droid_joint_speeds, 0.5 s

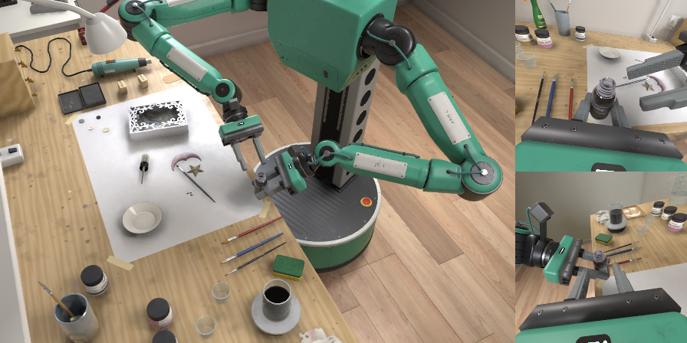R joints 89 26 -104 118 -152 31 -116, 519 119 940, 37 80 -47, 91 -42 0, 44. L joints 43 62 -65 132 20 -41 -129, 542 161 885, 73 -51 -46, -57 -82 0, 35. Torso joints 569. Camera 1183 724 1915, -50 -44 -75, -66 75 0

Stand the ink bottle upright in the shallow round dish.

[0.01, -0.18, 0.02, -0.19, 0.07, -0.02, -0.01, 0.60, 0.00, 0.00, 0.00, 0.00, 0.00, 0.00, 0.00, 0.71, 0.000]
